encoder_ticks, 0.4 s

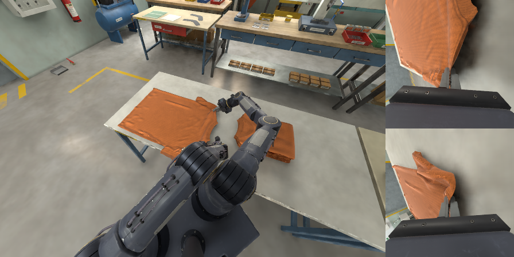R joints 71 80 70 48 -43 62 -173, 553 -535 824, 49 46 -74, -55 -50 -67, 3. L joints -77 91 -9 70 -47 56 42, 339 -235 825, 61 27 -74, -68 -30 -67, 3. Torso joints 580. Base. Head -30 55. Camera 35 -40 1582, 50 -28 -82, -50 -87 0
2861,2954,2840,2595,1555,2751,82,3,1173,3085,1950,2848,1508,2686,2526,3,580,0,0,2048,1707,2674

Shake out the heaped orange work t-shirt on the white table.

2860,2954,2840,2593,1556,2752,82,18,1172,3086,1951,2848,1509,2687,2526,18,580,0,0,2048,1707,2674
